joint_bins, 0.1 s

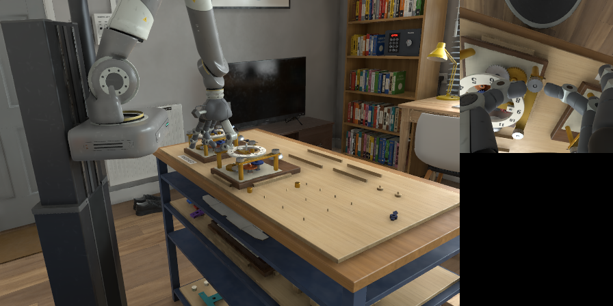R joints -18 23 31 137 -35 30 -70, 305 258 108, 0 0 -100, -70 72 0, 26, tips 0 -27 158, 30 105 171, 0 22 160, -30 106 171. Torso joints 835. Base. Camera 357 -942 461, -1 95 -30, 100 -1 -5

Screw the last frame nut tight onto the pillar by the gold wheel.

136 130 137 128 118 130 93 41 128 128 128 128 129 127 128 128 128 128 130 127 128 128 128 128
